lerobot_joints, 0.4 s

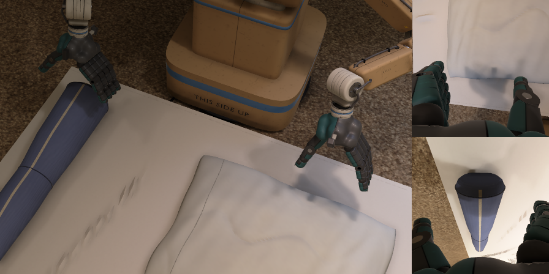R joints 5 61 120 44 -67 -60, 496 -420 260, 32 1 -95, 0 100 1, 156, tips 0 -123 161, 43 121 166, 14 121 166, -14 121 166, -43 121 166. L joints 10 61 129 34 -84 125, 510 430 320, 35 20 -92, 1 -98 -21, 156, tips 0 97 180, 43 -93 183, 14 -93 183, -14 -93 183, -43 -93 183. Torso joints 9. Camera 1447 353 1673, -54 -18 -82, -38 92 5
{"right_j1.pos": 5.2, "right_j2.pos": 60.6, "right_j3.pos": 120.2, "right_j4.pos": 44.2, "right_j5.pos": -66.9, "right_j6.pos": -59.9, "right_grip.pos": 100, "right_thumb_x.pos": 0.0, "right_thumb_y.pos": -123.5, "right_thumb_z.pos": 161.1, "right_index_x.pos": 42.7, "right_index_y.pos": 120.5, "right_index_z.pos": 166.2, "right_middle_x.pos": 14.2, "right_middle_y.pos": 120.5, "right_middle_z.pos": 166.2, "right_ring_x.pos": -14.2, "right_ring_y.pos": 120.5, "right_ring_z.pos": 166.2, "right_little_x.pos": -42.7, "right_little_y.pos": 120.5, "right_little_z.pos": 166.2, "left_j1.pos": 10.5, "left_j2.pos": 61.1, "left_j3.pos": 128.8, "left_j4.pos": 33.7, "left_j5.pos": -83.6, "left_j6.pos": 125.3, "left_grip.pos": 100, "left_thumb_x.pos": 0.0, "left_thumb_y.pos": 96.6, "left_thumb_z.pos": 180.2, "left_index_x.pos": 42.7, "left_index_y.pos": -93.4, "left_index_z.pos": 183.4, "left_middle_x.pos": 14.2, "left_middle_y.pos": -93.4, "left_middle_z.pos": 183.4, "left_ring_x.pos": -14.2, "left_ring_y.pos": -93.4, "left_ring_z.pos": 183.4, "left_little_x.pos": -42.7, "left_little_y.pos": -93.4, "left_little_z.pos": 183.4, "t1.pos": 9.5}

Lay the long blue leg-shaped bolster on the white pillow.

{"right_j1.pos": 7.0, "right_j2.pos": 55.4, "right_j3.pos": 116.9, "right_j4.pos": 41.8, "right_j5.pos": -68.0, "right_j6.pos": -64.1, "right_grip.pos": 100, "right_thumb_x.pos": 0.0, "right_thumb_y.pos": -113.3, "right_thumb_z.pos": 169.2, "right_index_x.pos": 42.7, "right_index_y.pos": 115.0, "right_index_z.pos": 169.2, "right_middle_x.pos": 14.2, "right_middle_y.pos": 115.0, "right_middle_z.pos": 169.2, "right_ring_x.pos": -14.2, "right_ring_y.pos": 115.0, "right_ring_z.pos": 169.2, "right_little_x.pos": -42.7, "right_little_y.pos": 115.0, "right_little_z.pos": 169.2, "left_j1.pos": 10.5, "left_j2.pos": 60.9, "left_j3.pos": 128.7, "left_j4.pos": 33.6, "left_j5.pos": -83.7, "left_j6.pos": 125.1, "left_grip.pos": 100, "left_thumb_x.pos": 0.0, "left_thumb_y.pos": 96.6, "left_thumb_z.pos": 180.2, "left_index_x.pos": 42.7, "left_index_y.pos": -93.4, "left_index_z.pos": 183.4, "left_middle_x.pos": 14.2, "left_middle_y.pos": -93.4, "left_middle_z.pos": 183.4, "left_ring_x.pos": -14.2, "left_ring_y.pos": -93.4, "left_ring_z.pos": 183.4, "left_little_x.pos": -42.7, "left_little_y.pos": -93.4, "left_little_z.pos": 183.4, "t1.pos": 9.4}
